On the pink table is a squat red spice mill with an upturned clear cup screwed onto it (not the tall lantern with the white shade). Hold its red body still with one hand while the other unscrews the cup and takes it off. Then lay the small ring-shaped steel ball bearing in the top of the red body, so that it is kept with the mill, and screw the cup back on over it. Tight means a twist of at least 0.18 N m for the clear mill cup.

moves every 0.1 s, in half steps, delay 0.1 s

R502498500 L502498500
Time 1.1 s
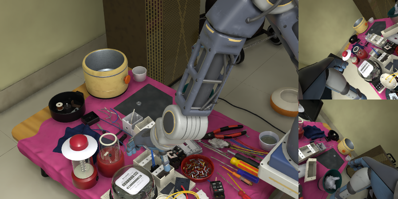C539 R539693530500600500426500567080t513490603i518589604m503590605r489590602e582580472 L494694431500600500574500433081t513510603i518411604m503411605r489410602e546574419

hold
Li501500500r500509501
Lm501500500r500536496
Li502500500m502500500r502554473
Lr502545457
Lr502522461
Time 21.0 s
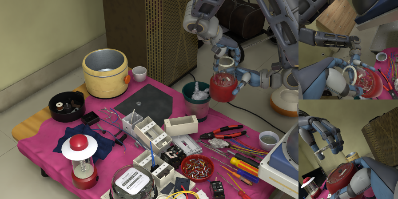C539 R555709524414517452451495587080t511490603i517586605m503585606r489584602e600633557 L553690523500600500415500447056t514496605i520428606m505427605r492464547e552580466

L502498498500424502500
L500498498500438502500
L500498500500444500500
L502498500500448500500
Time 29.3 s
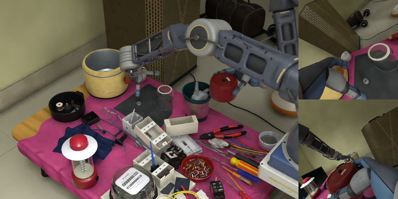C539 R555709524414517452451494587080t512490603i517586605m503585606r489584602e600633557 L483739563500600499496499400079t512506605i520415606m505414605r492466555e535650497

Li499499500m500503500
L500496500t500502499i497498499m499519497
Lt500503499i495497499m499536484
L500498498t500504499i494497499m500543466
Lm501530462
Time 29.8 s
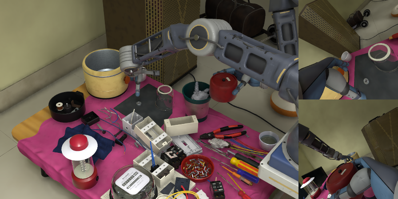C539 R555709524414517452451494587080t512490603i517586605m503585606r489584602e600633557 L483739563500600499496499400071t512507604i517415605m504433602r492466555e535649497

Lm501514472
Li499498499
Lm500501496
Lt500498501i499502501m500500499
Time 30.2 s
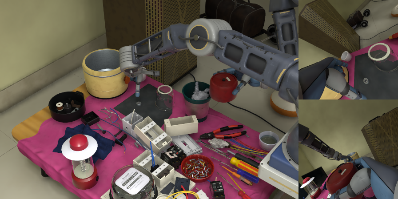C539 R555709524414517452451495587080t512490603i517586605m503585606r489584602e600633557 L483739563500600499496499400060t512510603i513413604m505464563r492466555e535649497

L502506500t500491500i499509497
L500518500t501489497i500512492
L500526500t500488494i500512488
L500528500i501510488
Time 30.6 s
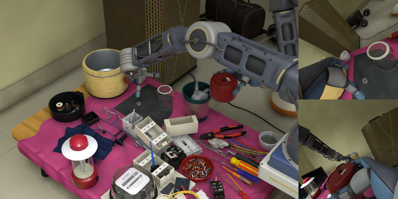C539 R555709524414517452451495587080t512490603i517586605m503585606r489584602e600633557 L483742563500600499496499400046t512503602i513425600m505464562r492466555e535651497

L500530500i501510493
L498530500i500503497
L500530500t499505491i500505500
L500530500t499500487
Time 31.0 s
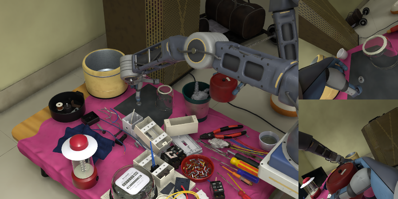C539 R555709524414517452451495587080t512490603i517586605m503585606r489584602e600633557 L483749563500600499496499400032t513493602i513434591m505464562r492466555e534659495

L500528500t500492490
L500528500t501490494
L500526500t500500501i500503499
L500522500t500503501i500500499
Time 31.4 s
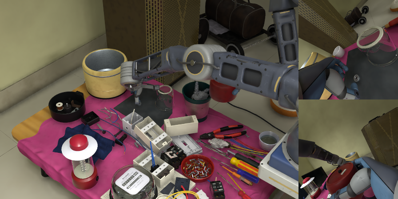C539 R555709524414517452451495587080t512490603i517586605m503585606r489584602e600633557 L483755563500600499496499400023t513486591i514438592m505464562r492466555e533667493

L500518500t500500499i500501500
L500516498t500495497i500502499m500500499r500500499
L500516498t500498498i500499500m500499500r500500501
L500514500t500499499i500501500m501500500
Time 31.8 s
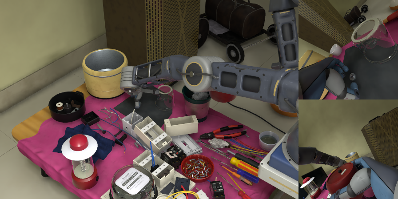C539 R555709524414517452451495587080t512490603i517586605m503585606r489584602e600633557 L483760563500600499496499400022t513486591i514440591m505464562r492466555e533675491

L500512500t500497500i500502500m500500499r500500499
L502510498t500498500i500500501m500501500r500499500e497548472
L504506498t500498500i500501500r500500499e498536478
L504502500t501499500i500498500m500500501r500500501
